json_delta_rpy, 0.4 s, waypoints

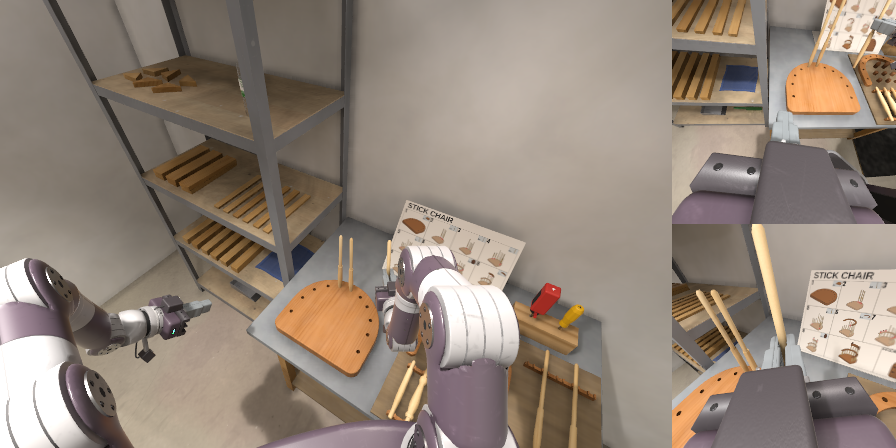R 534 -293 1032, 96 -22 -20, -21 -98 6, 10. L 510 224 1074, 50 -65 -57, -81 -59 -3, 0. Base. Camera 24 -17 1770, 71 -16 -69, -22 -98 0

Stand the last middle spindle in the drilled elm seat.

{"right": {"position": {"x": 58.2, "y": 52.7, "z": -13.2}, "rotation": {"roll": 1.0, "pitch": -11.8, "yaw": 6.5}, "grip": 0.00}, "left": {"position": {"x": 0.1, "y": 0.1, "z": -0.1}}}
